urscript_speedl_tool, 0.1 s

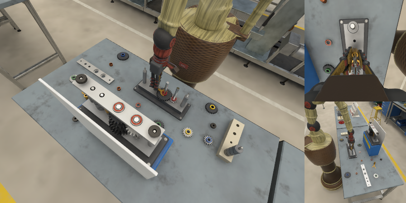R 68 583 459, 0 100 1, 58 0 82, 20. Base. Camera 675, 7 86 51, 100 -8 0

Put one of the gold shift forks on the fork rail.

speedl(in_tool([0.000, 0.000, 0.000, 0.00, 0.00, 0.00]), a=5)
rq_move(194)
set_base([0.000, 0.000, 0.00])
